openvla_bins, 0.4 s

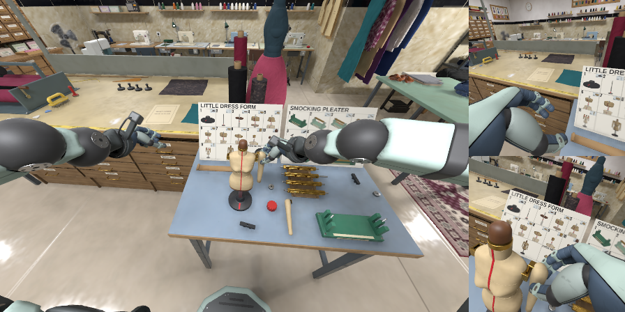R 93 7 496, -53 55 65, 18 -67 72, 16, tips 14 24 104, 20 53 105, 6 52 105, -8 36 47. L -228 -45 474, 54 18 82, 65 53 -54, 35, tips 13 -15 104, 20 -63 105, 5 -63 105, -8 -34 55. Base. Head 5 44. Camera 620, 0 -71 -70

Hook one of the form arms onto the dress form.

128 130 129 128 128 128 4 128 128 128 128 128 128 128 128 128 128 128 128 128 128 128 128 128 128 112 128 128 128 128 128 128 128 128 128 128 128 128 128 128 128 128 128
